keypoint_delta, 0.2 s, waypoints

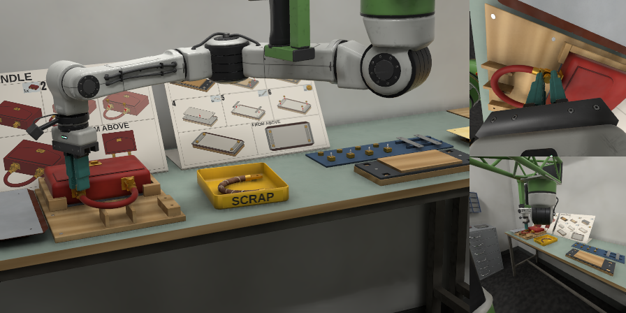R -353 503 1545, 0 100 0, -77 0 64, 14. Base. Camera 563, -1 28 96, 100 4 0

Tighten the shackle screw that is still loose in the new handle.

R500500500511501490489501510 B500500500
